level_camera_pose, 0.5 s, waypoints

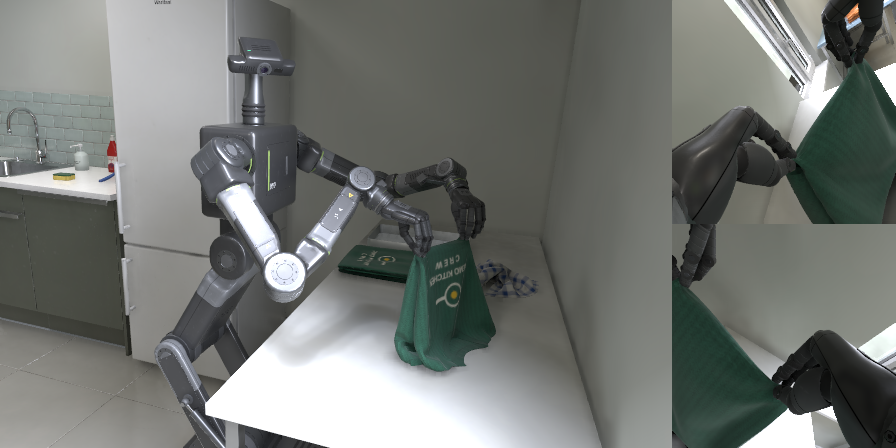R 225 367 1134, 31 94 -13, 87 -34 -36, 0, tips 12 35 124, 21 49 125, 3 51 128, -13 47 121, -28 49 109. L 369 368 1285, 6 94 -34, -16 34 93, 0, tips 14 -38 125, 22 -49 125, 8 -51 125, -13 -47 122, -28 -49 109. Base. Camera 1450, 1 26 96, 100 -4 0
R556592534531594487587466464000t500500500i500500500m500500500r500500500l500500500 L592592571506594466484534593000t500500500i500500500m500500500r500500500l500500500 B500500500

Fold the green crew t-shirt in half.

R551598539528595487588469464000t509541478i497476488m503484491r500500501 L587599576505595469484532593000t507459477i496524488m497512493l500499500
